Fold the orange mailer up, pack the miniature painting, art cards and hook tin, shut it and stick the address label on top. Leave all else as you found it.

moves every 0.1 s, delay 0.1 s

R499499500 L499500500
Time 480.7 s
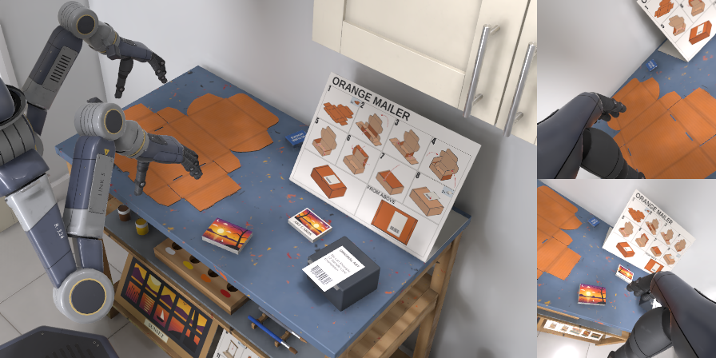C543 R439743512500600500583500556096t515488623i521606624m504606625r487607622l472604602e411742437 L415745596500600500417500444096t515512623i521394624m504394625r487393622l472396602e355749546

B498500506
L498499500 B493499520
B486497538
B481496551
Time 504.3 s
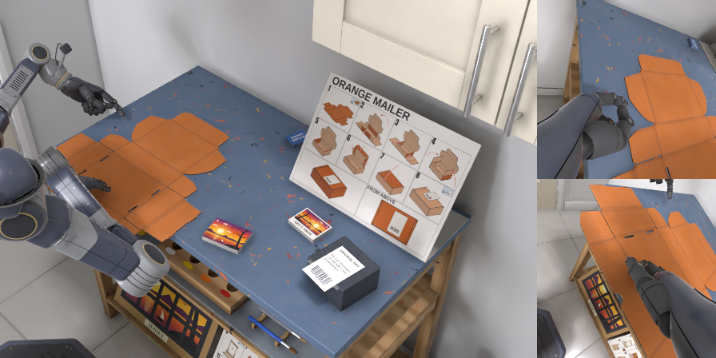C543 R374809552497599483520517596029t555604575i527644597m504653602r482645597l461621588e425784487 L376802639544544422434457438000t533422594i529390622m506460564r490463559l478462554e309786592

R500508499 L510499506484494495500
R500508499m500500501 L509500505485494496500
Rm500499502 L506500503491496497500
hold
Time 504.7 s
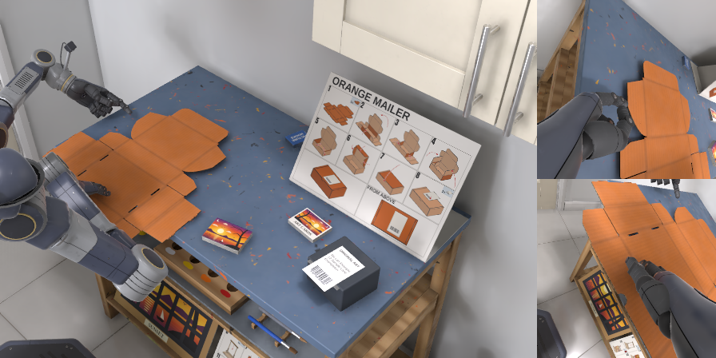C543 R374813552497599484520516597030t555604575i527644597m504654601r482645597l461621588e424785484 L381801642554520419436448444000t533422594i529390622m506460564r490463559l478462554e312783595

R500501499m500500499
L499499499500500500500
Rm500499501
R500500499
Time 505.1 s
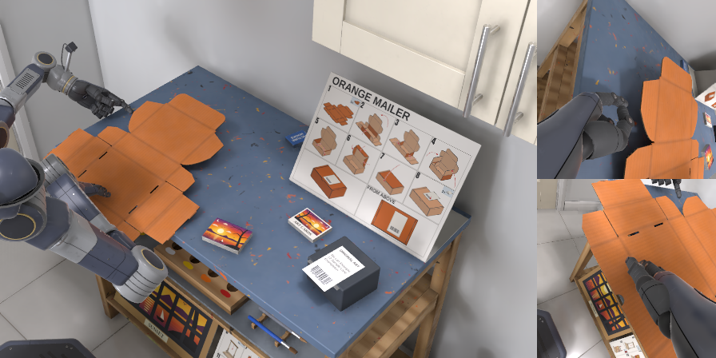C543 R374814552497599484520516597030t555604575i527644597m505654601r482645597l461621588e424785484 L381801642556517419436447445000t533422594i529390622m506460564r490463559l478462554e312783595

hold
hold
Rm499498502 L508499492
L517500485
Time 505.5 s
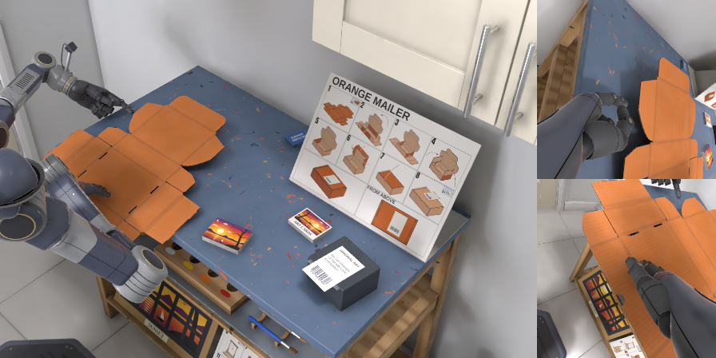C543 R374814552497599484520516597030t555604575i527644597m505654601r482645597l461621588e424785484 L381801642556517419436447445000t533422594i529390622m506460564r490463559l478462554e312783595

L520500483
R500499500500499500500m500498502 L518500485
R502491505504499499500m500498503 L510500490
R505485511509500499500
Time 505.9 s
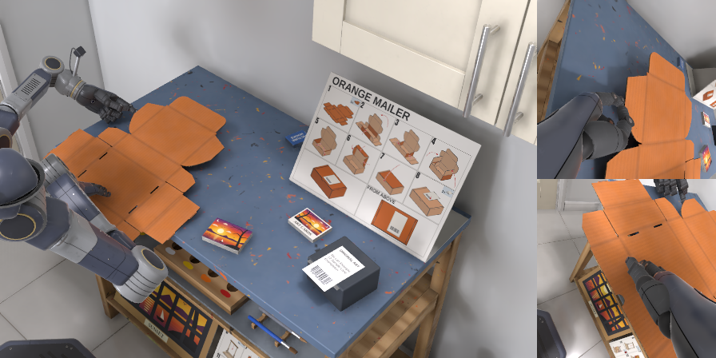C543 R374813552498599484519516597029t555604575i527644597m504653602r482645597l461621588e424785484 L389801636555517419436447445000t533422594i529390622m506460564r490463559l478462554e314786591

R510490522513500498500m500501500 Li500499499
R514500532516500497500m500501499e506496493 Li500500499
R516508535516500497500e504497491
R515511533514500497500m500502497e501500491 Li500501500
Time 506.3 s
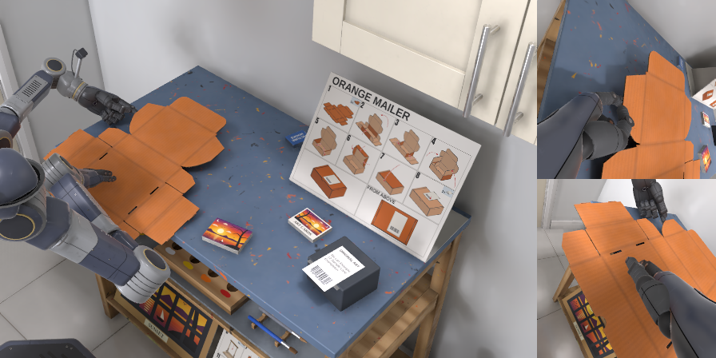C543 R378810563501600502519497598030t555604575i527644597m504653602r482645597l461621588e426783482 L390801635556517419436447445000t533422594i528390621m506460564r490463559l478462554e315787590

R511514524510500498500m500502498e498502493
R507517515507500499500m500503497e497503493
R504517509e497503494
R502515505502500500500m500502497e497503496
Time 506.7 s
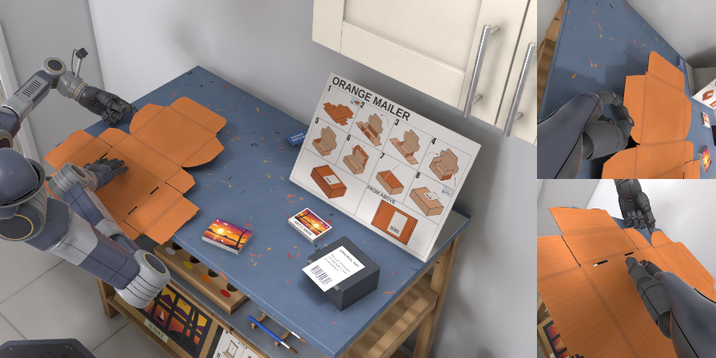C543 R383816575504598518519482597029t555604575i527644597m504653603r482645597l461621588e426784479 L390801635556517419436447445000t533422594i528390621m506460564r490463559l478462554e315786590

R501515504502500500500m500501499e497503497 L500499499i500501501
R501514504 L500497499
R501510502 L498485496503500499500i501501501
Rm501499501r500499502 L495472491506501497500
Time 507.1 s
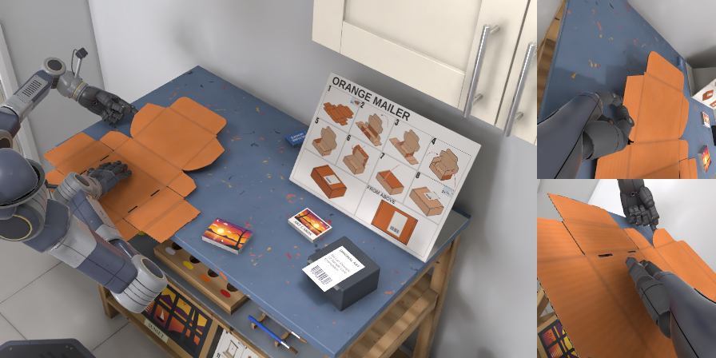C543 R384822577504598521519479596031t555604575i527644596m504656600r482645597l461621587e424785478 L390801635556517419436447445000t533422594i528390621m506460564r490463559l478462554e315786590

Ri499499501m501499501r500499502 L488465484508502495500e491509491
L481463478510502494500i502502501
Ri499498502m501497503 L476466473510502494500
Rm501496503l500500499 L473471469510503494500
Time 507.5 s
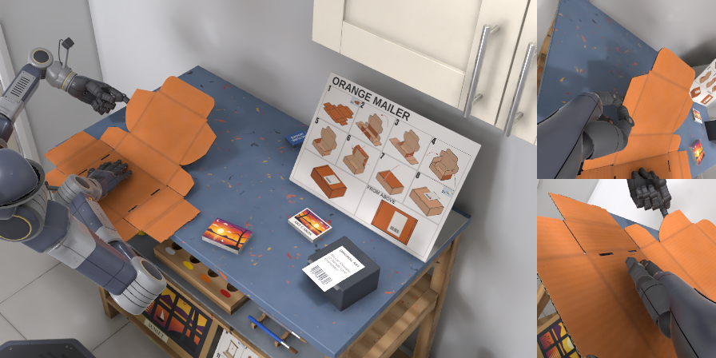C543 R384823578505597523519477595031t555604575i527644596m504657598r482646596l460621587e424786477 L385787629556524420432458440000t533422594i528388621m506460564r490463559l478462554e311791586

Rm501496503 L471479466510503494500i502504501
Ri500499502m501496502r500498502 L469487463510502494500
Ri500499502m501497501l499503496 L468495462510502494500
R500503498498500500500m500498500r500498502 L468502462509502494500i501504501
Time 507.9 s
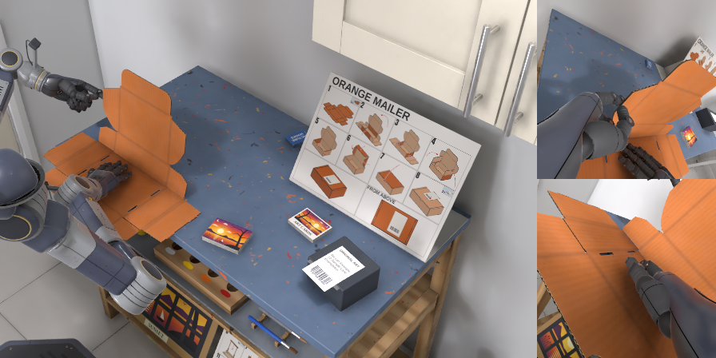C543 R384823578505597522519477596030t555604575i527644597m505655600r482645597l461619590e424786477 L372778615556531423428473436000t533422594i529389621m506460564r490463559l478462554e306797574

Rm500500499 L469509463509502495500
Ri500498502m499497502 L470515465509502495500i500504501
Rm499497503 L473521468509502495500
Rm499497504 L476524472508501496500i499503501
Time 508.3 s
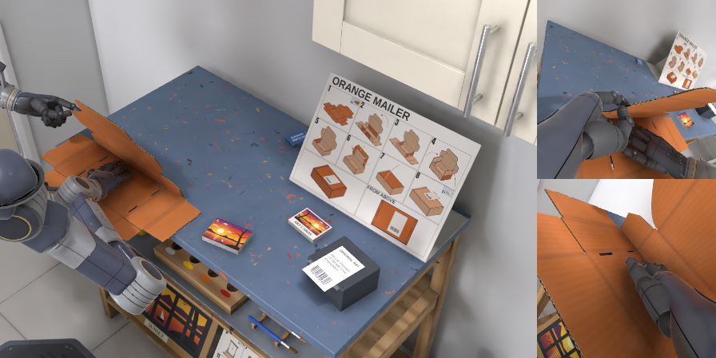C543 R384823578505597523518477596030t555604575i527644597m505654598r483645597l460620588e424786477 L358782599558538428426488434000t533422594i530390621m506460564r490463559l478462554e300802555

Ri500499501 L482521479506501497500
Rm499497504 L487517485504501498500
Ri500498501m499497504 L493510492502501499500i499503501
Rm499497505
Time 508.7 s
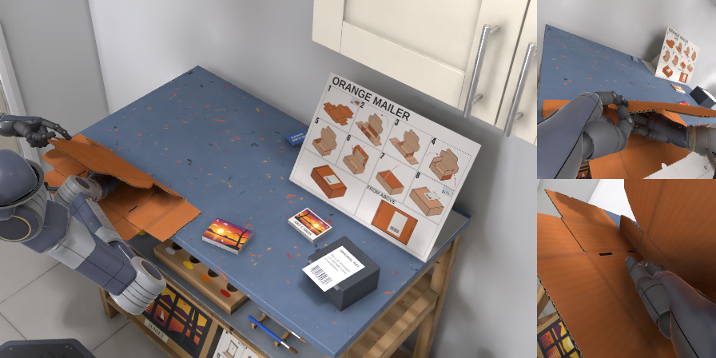C543 R384823578505597523518477596030t555604575i527644596m505654599r483645597l460621588e424786477 L350792590560541431425499434000t533422594i530391621m506460564r490463559l478462554e299802539

Li499502501
Ri500498503m499496505 Li498502501
Ri500498502
Ri499498503m499496505 Li499501501
Rm499495505
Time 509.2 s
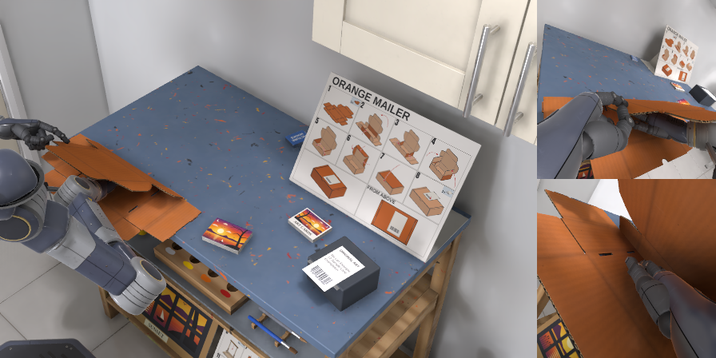C543 R384823578505597523518477595029t555604575i527643597m504654601r483644598l460621588e424786477 L349792589559542431424499435000t533422594i528392622m506460564r490463559l478462554e298802538

Ri500499501r499499501 L500501500
Ri500499501m499495506
Rm499496505 Li499500500
Ri500499502m499495506
hold
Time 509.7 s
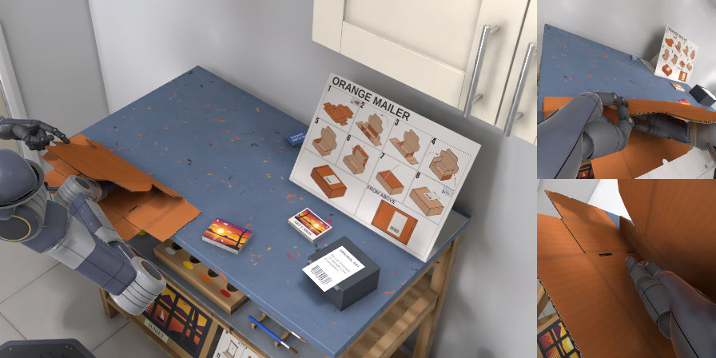C543 R384823578505597523518477595030t555604575i527643597m504654601r482644598l460621588e424786477 L349793590559542431424499435000t533422594i529391622m506460564r490463559l478462554e298802538

Ri500499501 Li499500500
Rm500495506r500500501
R501503499497501501500
Ri500500501m500494507 Li499500499
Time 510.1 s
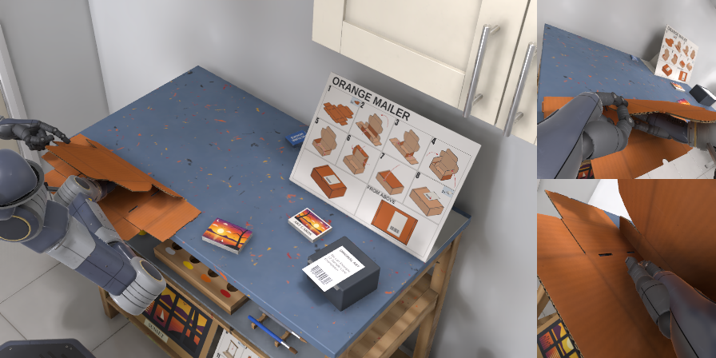C543 R384823578505597523518476595030t555604575i527643597m504654601r482645598l460621588e424786477 L349793590559542431424499435000t533422594i529390622m506460564r490463559l478462554e298802538

Rm499494506 L500500499
Rm499495506r500496504
Ri500500499r500499500
Ri500499500m499494506r500497502 Li499502501
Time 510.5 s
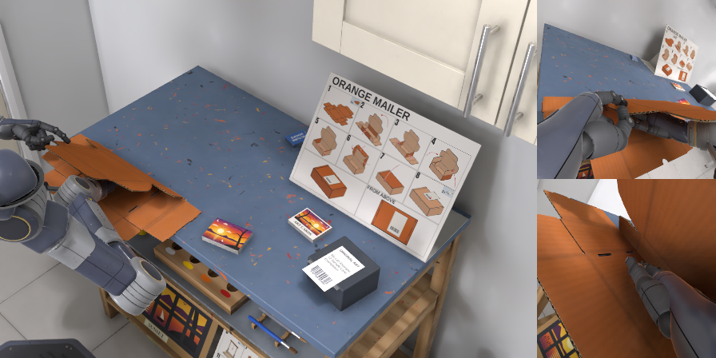C543 R384823578505597523519476595030t555604575i527643597m505654601r482644599l460621588e424786477 L349793589559542431424499435000t533422594i529390621m506460564r490463559l478462554e298802538

Ri500500499m498495505r500501499
Rr500501499
Rm498495506
Ri500501498
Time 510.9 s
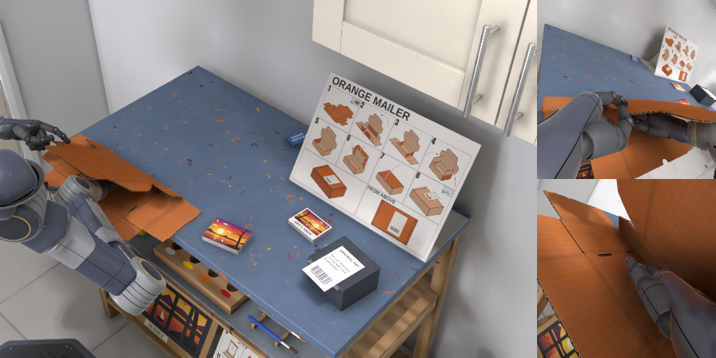C543 R384823578505597523519476595029t555604575i527642599m505654602r482644598l460621588e424786477 L349793590559542431424499435000t533422594i529390621m506460564r490463559l478462554e298802538

Ri500501497m498494506r500501499
Ri500501497
Ri500501497
Ri500501496 Li499502501
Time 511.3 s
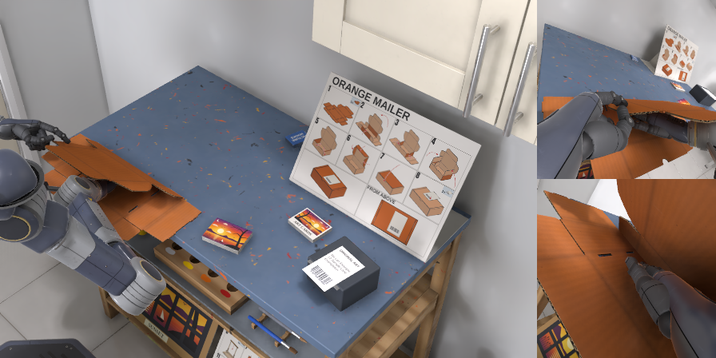C543 R384823578505597523519476595029t555604575i526643598m504654602r482645598l460621587e424786477 L349793590559542431424499435000t533422594i529390621m506460564r490463559l478462554e298802538

Ri501502495
Ri501502495 Li499501501
Ri500501499l501500500
Ri500498503l500500499
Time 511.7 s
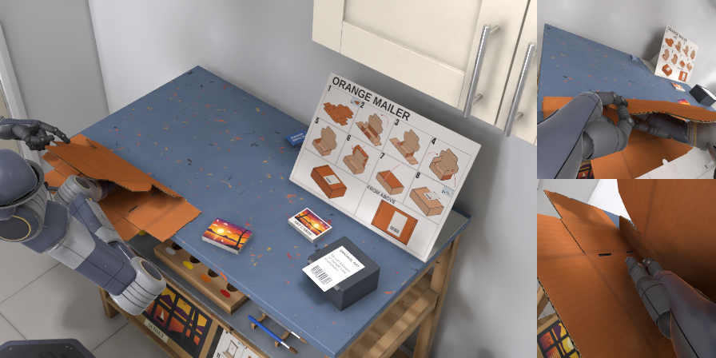C543 R384823578505597523519477595030t555604575i527645593m504654601r482645597l460621587e424786477 L349793590559542431424499435000t533422594i529390621m506460564r490463559l478462554e298802538

Rr501500499l500500499 Li500501501
Ri500499502m498493507l500500499
Ri500500501l499503496
Rm498493508r500499500 Li500499500
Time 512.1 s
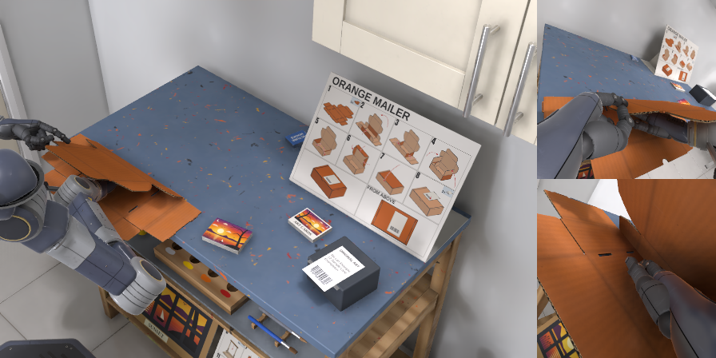C543 R384823578505597523519477595030t555604575i527643596m504654601r483645597l461619590e424786477 L349793590559542431424499434000t533422594i529390622m506460564r490463559l478462554e298802538

Li499500500
Rr500500501
Rm498492508 Li499502500
Li499501500
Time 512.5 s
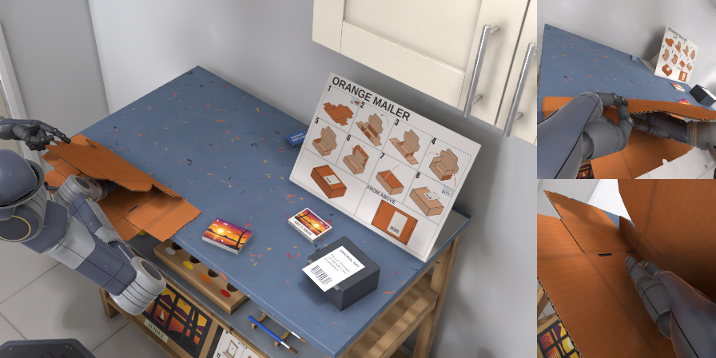C543 R384823578505597523518477595030t555604575i527643597m504654601r483644597l461620589e424786477 L349793589559542431424499435000t533422594i529389622m506460564r490463559l478462554e298802538

Li499500500
Li499502500
Li499502500
hold
Li499502501
Li499503501
Rm498492508
L503494503499500501500
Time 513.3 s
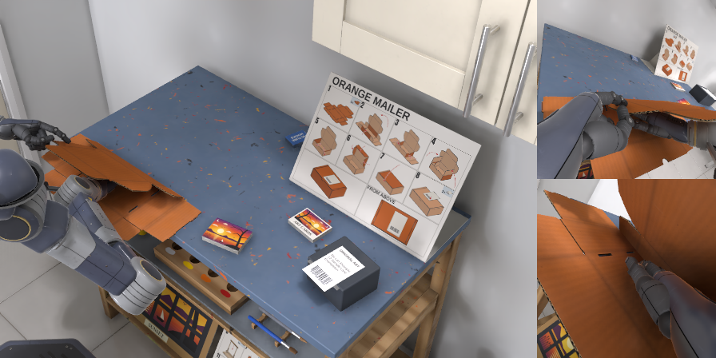C543 R384823578505597523518477595029t555604575i527643597m504654601r483645598l461620589e424786477 L349793589559542431424499435000t533422594i529390621m506460564r490463559l478462554e298802538

Rr499500500 L509486511497500502500
L516479519494500503500i499502501
L522475526492500504500
Rm498492509 L526476530491499504500i500501501
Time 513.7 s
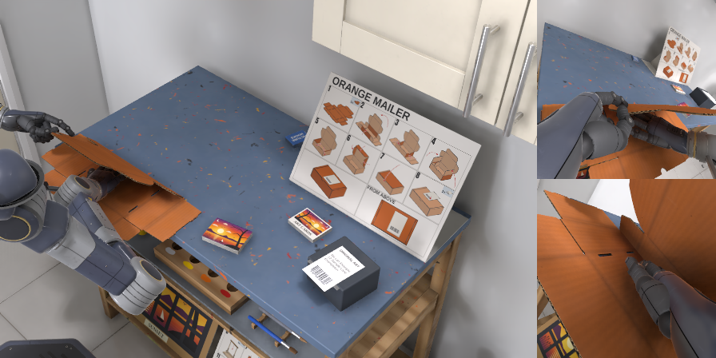C543 R384823578505597523518477595029t555604575i527643597m504654601r482645598l461620589e424786477 L353787594558540429424494435000t533422594i528392622m506460564r490463559l478462554e299803547

L527481531491499504500
L526487530492499504500i501499500
L524493529493499504500i501498499
Rm499493508 L521498528493499504500
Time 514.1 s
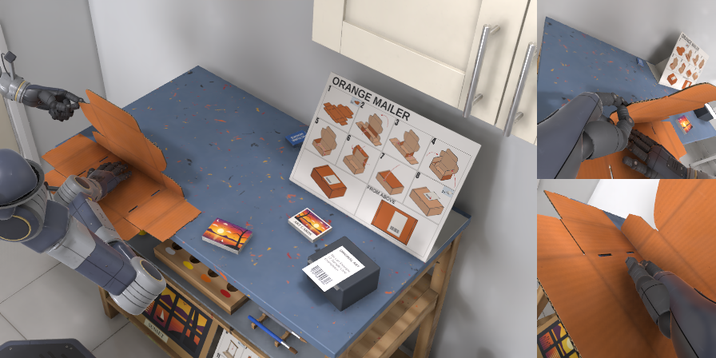C543 R384823578505597523518476595029t555604575i527643597m504654602r482645598l461620589e424786477 L365779608556534424425480436000t533422594i528392622m506460564r490463559l478462554e303800567

L517501526494498503500
Rm499492508 L513503524495498503500
L510504521496499503500
R500501498m499490510 L503505521497499502500
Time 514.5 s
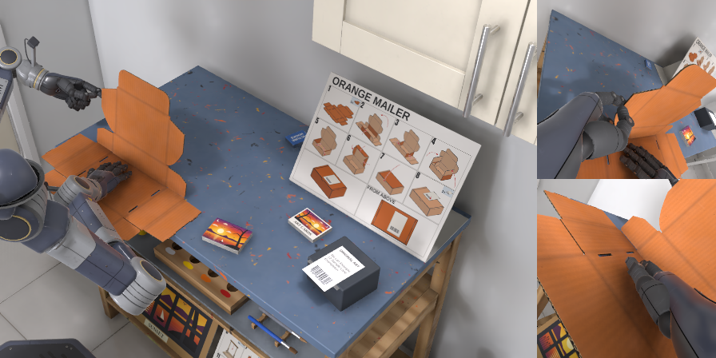C543 R384823578505597523518476595029t555604575i527643597m504654602r482645598l461620589e424786477 L373779620555529422428470438000t533422594i529390621m506460564r490463559l478462554e307795578

R499497496m498493507 L492505522
R498491495 L485503520503501500500
R497486495m499494506 L483502515510504500500
R500482495498498500500m500496504 L486502507515506500500
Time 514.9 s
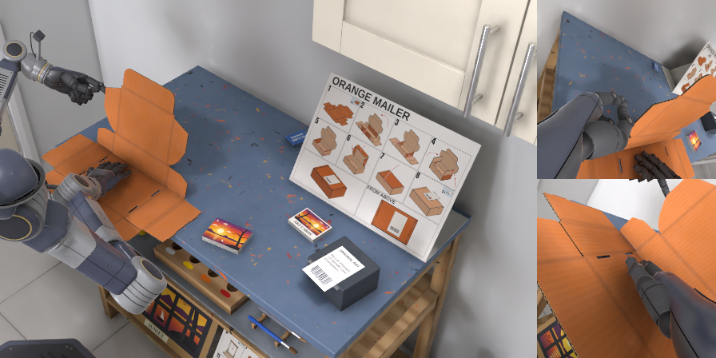C543 R384821577505597522519477596028t555604575i527643597m504651605r482645598l461620589e424785477 L372781628555528421428467438000t533422594i529390621m506460564r490463559l478462554e308791585

R503479495498495500500m501504496 L490501500516507500500
R507478495497493500500m501507493e519481504 L493500496516507499500
R509479496497493500500e521478504 L495501494516507499500
R509480496497492500500m501503496 L495501493516507499500
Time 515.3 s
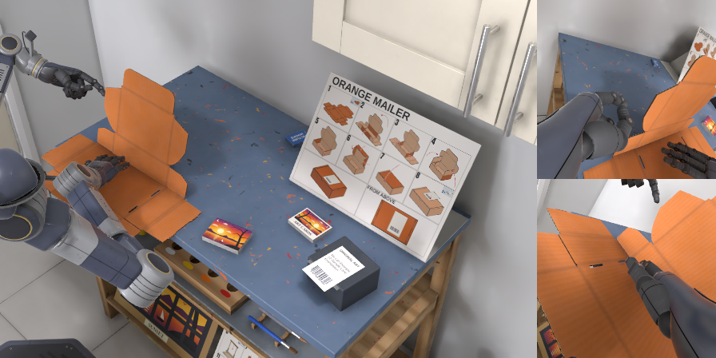C543 R385812575503598519513481597028t555604575i527643597m504650606r482645598l461620588e429781479 L366782631547547425422483440000t533422594i529390621m506460564r490463559l478462554e306790587

R510481496497492500500 L495500493516506499500
R510480497497492500500 L495500493516506499500
R510480497497492500500 L495501493516507499500
R510480497497492500500 L495501493515507499500
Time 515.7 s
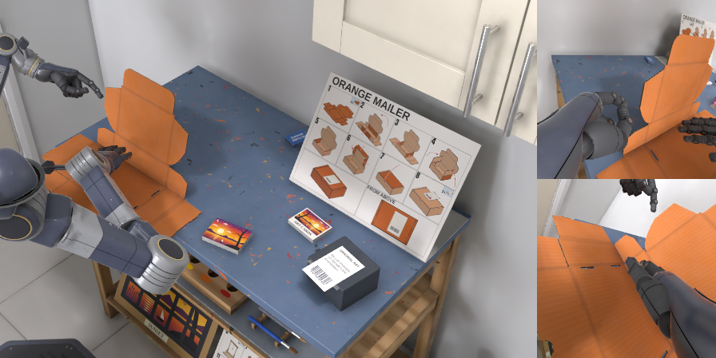C543 R390804574502599514501486599029t555604575i527643597m505653602r482645598l461620588e438771480 L364784629541563434416498446000t533422594i529390621m506460564r490463559l478462554e305791586

R510480497497492500500 L495501493515507499500
R509481497497492500500 L494501493516507499500
R509481497497493500500e512476499 L494501492516506499500
R509482497498493500500e510478498 L495501492515506499500
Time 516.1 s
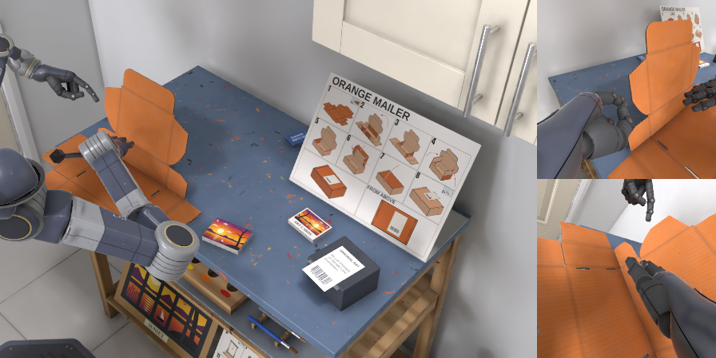C543 R394795573500600510488490599029t555604575i527643597m505653602r482645598l460620588e444761479 L361785627536577447411512457000t533422594i529390621m506460564r490463559l478462554e303793583

R508484497498494501500 L495501493515507499500
R506487497498495501500 L495501493516507499500
R505489498498496500500 L494502492516507499500
R503493498 L495501493512505499500
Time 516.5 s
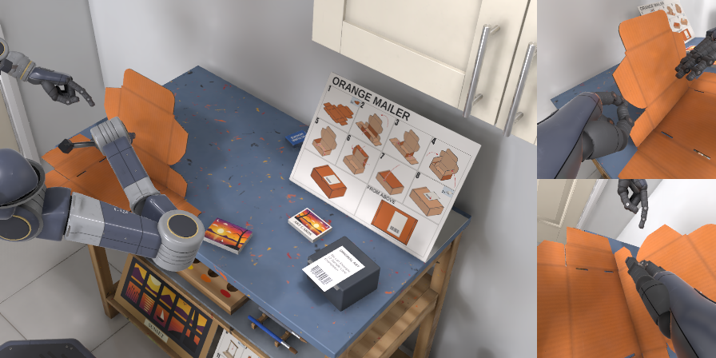C543 R397788571499600507479493597029t555604575i527643597m505653602r482645598l460620588e447753478 L359786625533588464407522470000t533422594i529390621m506460564r490463559l478462554e302795580

R501497499500499500500 L498500497
L500500499501501500500
hold
hold
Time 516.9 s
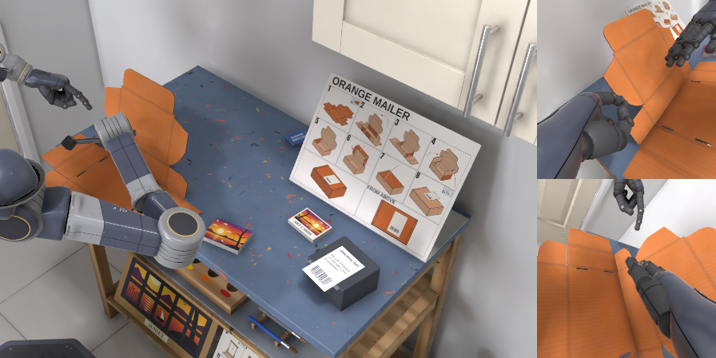C543 R399786571499600506476494597029t555604575i527643597m505653602r482645598l460620588e447751478 L358787623532591473406526477000t533422594i529390621m506460564r490463559l478462554e301796578

B496500501
B484502503
B468504505
B456505506
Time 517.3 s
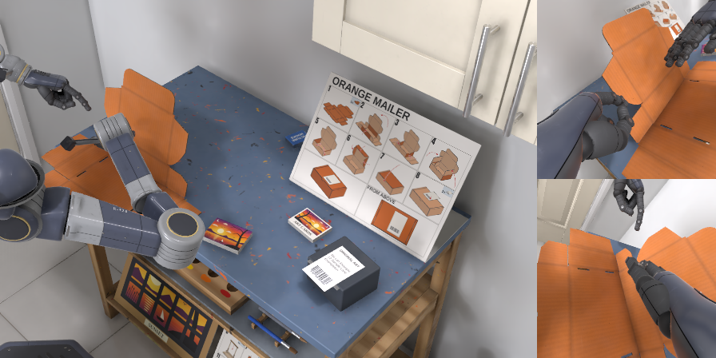C543 R397787570498600505476494597029t555604575i527643597m505653602r482645598l460620588e445751477 L356787622531591472406525477000t533422594i529390621m506460564r490463559l478462554e299796576

B450505508
B451505508
B459504506
B472503504
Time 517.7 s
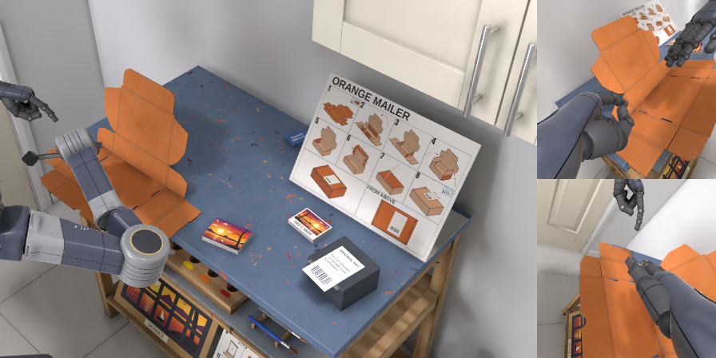C543 R378786557499600506474494596029t555604575i527643597m505653602r482645598l461620588e430751466 L336786608533591473407526474000t533422594i529390621m506460564r490463559l478462554e281796561

hold
hold
hold
hold
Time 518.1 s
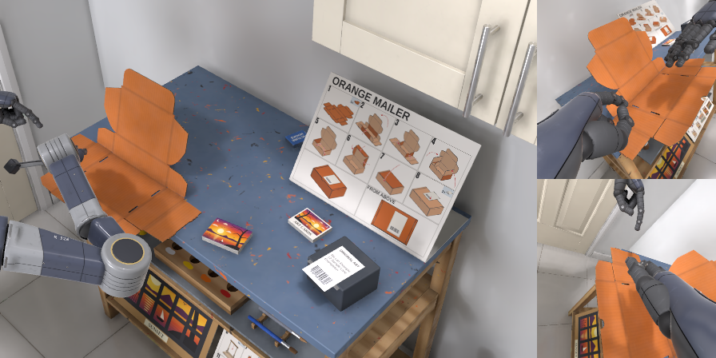C543 R373786553499600506473494596029t555604575i527643597m505653602r482645598l460620588e425751462 L330786604533591474407526474000t533422594i529390621m506460564r490463559l478462554e276796556

hold
hold
hold
hold
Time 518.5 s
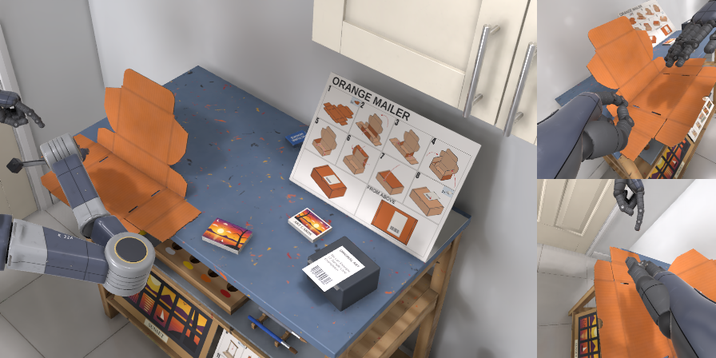C543 R373786553499600506473494596029t555604575i527643597m505653602r482645598l460620588e425751462 L331786604533591473407526474000t533422594i529390621m506460564r490463559l478462554e276796556

hold
hold
hold
Lt500507508i499500500m500501504
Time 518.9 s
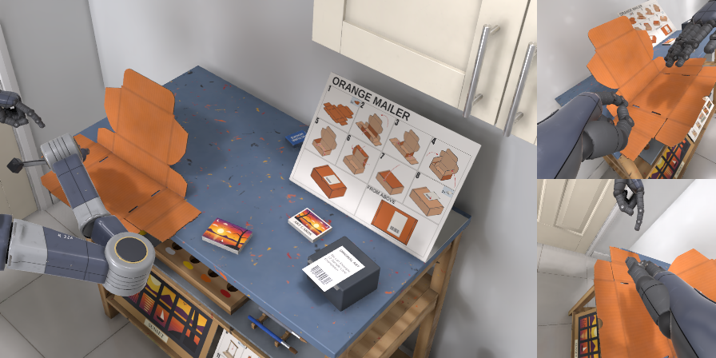C543 R373786553499600506473494596029t555604575i527643597m505653602r482645598l460620588e425751462 L331787604533591473407526474000t533422594i529390621m506460564r490463559l478462554e276796556

Lt497527524i497501502m500500524r500499501l500500501
Lt490564532i496505504m500474553r500499503l501500502
Lt487575522i496504503m500441555r500498506l501499503
Lt487555507m501442535l501500502
